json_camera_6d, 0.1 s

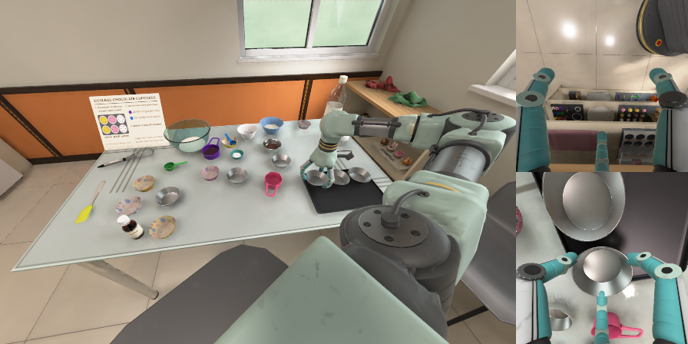R 236 22 703, 0 71 70, -56 58 -59, 78, tips 0 -48 146, 40 23 146, -41 23 146. L -506 602 -31, 0 71 70, 77 -45 45, 142, tips 0 82 147, 71 -41 147, -71 -41 147. Base. Head -40 45. Camera 547, 0 -71 -70
{"right": {"position": [0.236, 0.022, 0.703], "rotation": [0.830, 0.389, -0.399, -0.557, 0.585, -0.590], "gripper": 0.078, "thumb": [0.000, -0.048, 0.146], "index": [0.040, 0.023, 0.146], "middle": [-0.041, 0.023, 0.146]}, "left": {"position": [-0.506, 0.602, -0.031], "rotation": [-0.638, -0.543, 0.546, 0.770, -0.448, 0.454], "gripper": 0.142, "thumb": [0.000, 0.082, 0.147], "index": [0.071, -0.041, 0.147], "middle": [-0.071, -0.041, 0.147]}, "base": [0.000, 0.000, 0.000], "head": [-0.698, 0.781]}

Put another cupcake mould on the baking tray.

{"right": {"position": [0.236, 0.025, 0.706], "rotation": [0.830, 0.391, -0.397, -0.557, 0.586, -0.589], "gripper": 0.076, "thumb": [0.000, -0.049, 0.146], "index": [0.041, 0.023, 0.146], "middle": [-0.042, 0.023, 0.146]}, "left": {"position": [-0.506, 0.603, -0.031], "rotation": [-0.638, -0.543, 0.546, 0.770, -0.447, 0.454], "gripper": 0.142, "thumb": [0.000, 0.082, 0.147], "index": [0.071, -0.041, 0.147], "middle": [-0.071, -0.041, 0.147]}, "base": [0.000, 0.000, 0.000], "head": [-0.697, 0.780]}
